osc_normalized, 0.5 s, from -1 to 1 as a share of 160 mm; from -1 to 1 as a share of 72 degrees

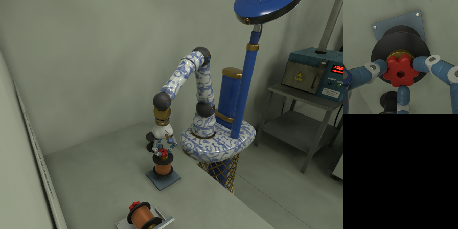R 450 116 172, -1 0 -100, 70 -71 -1, 39, tips 0 -28 147, 27 10 146, -20 16 146. Base. Camera 888 740 796, -53 -69 -49, -80 61 2

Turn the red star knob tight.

[-0.170, -0.049, 0.448, 0.000, 0.000, 0.000, -0.13, 0.000, -0.125, -0.003, 0.089, 0.083, 0.002, -0.128, 0.047, 0.000, 0.000, 0.000, 0.000]
